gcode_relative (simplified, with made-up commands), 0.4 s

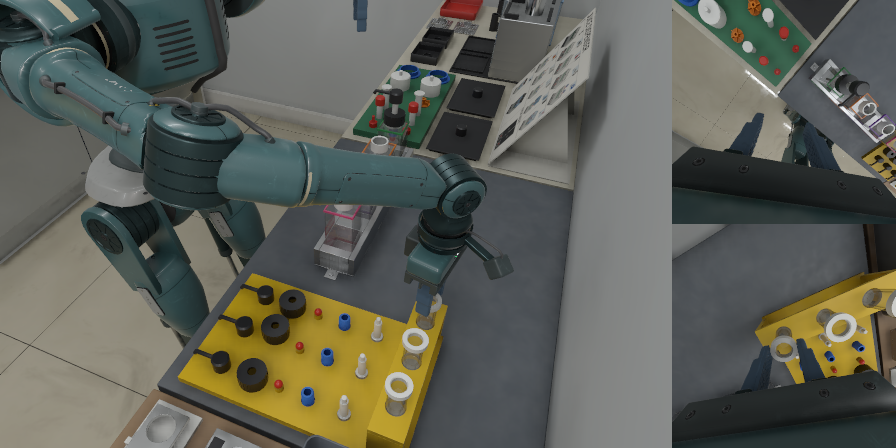R 571 -150 158, -1 0 -100, -18 -98 0, 35. L 239 419 316, 1 1 -100, 47 -89 0, 56. Base. Camera 626 -636 740, -29 68 -68, 92 39 0

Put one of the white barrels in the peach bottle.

T1 G91 G1 X0.0 Y0.0 Z28.1 A0.0 B0.0 C0.0 S28.8
